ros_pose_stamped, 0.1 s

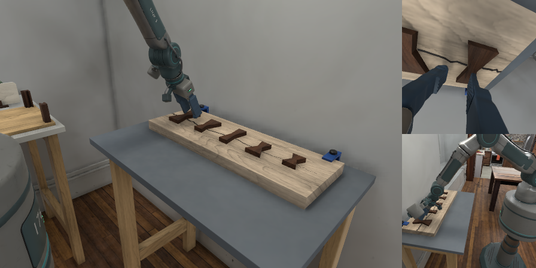R 651 411 71, 43 28 -86, -32 94 15, 44. Base. Camera 248 -459 405, 43 80 -41, 89 -46 2
pose: {position: {x: 0.6507, y: 0.4106, z: 0.0714}, orientation: {x: -0.140, y: 0.953, z: 0.113, w: 0.242}}
gripper: {position: 0.0438}
base: {forward: 0.0000, left: 0.0000, turn_left: 0.000}

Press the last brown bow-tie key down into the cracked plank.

pose: {position: {x: 0.6500, y: 0.4096, z: 0.0641}, orientation: {x: -0.138, y: 0.938, z: 0.133, w: 0.288}}
